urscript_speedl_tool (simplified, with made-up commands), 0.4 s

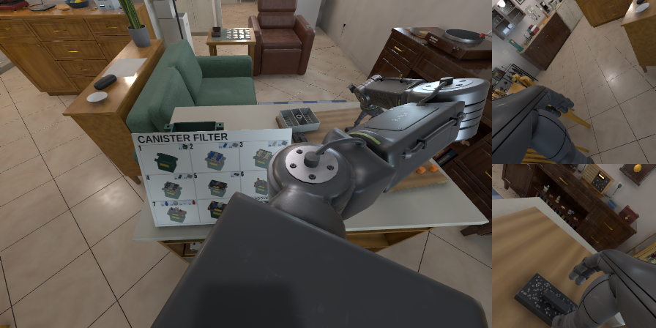R 481 480 589, -3 99 10, 98 1 21, 51, tips 12 7 105, 20 70 106, 6 71 106, -8 34 55, -18 33 49. L -523 159 -83, 0 100 0, 89 0 -45, 81, tips 13 10 103, 18 -89 104, 3 -90 105, -11 -90 102, -24 -88 86. Base. Head -63 52. Camera 1404, 0 78 62, 100 0 0

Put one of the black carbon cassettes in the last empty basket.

right: speedl(in_tool([0.000, 0.004, 0.001, -0.01, 0.00, 0.02]), a=5)
right: rq_move(95)
right: set_thumb([0.000, 0.000, 0.000])
right: set_index([0.000, 0.000, 0.000])
right: set_middle([0.000, 0.000, 0.000])
right: set_ring([0.000, 0.000, 0.000])
right: set_little([0.000, 0.000, 0.000])
left: speedl(in_tool([0.000, 0.000, 0.000, 0.00, 0.00, 0.00]), a=5)
left: rq_move(0)
left: set_thumb([0.000, 0.000, 0.000])
left: set_index([0.000, 0.000, 0.000])
left: set_middle([0.000, 0.000, 0.000])
left: set_ring([0.000, 0.000, 0.000])
left: set_little([0.000, 0.000, 0.000])
set_base([0.000, 0.000, 0.000])
set_head([0.00, 0.00])
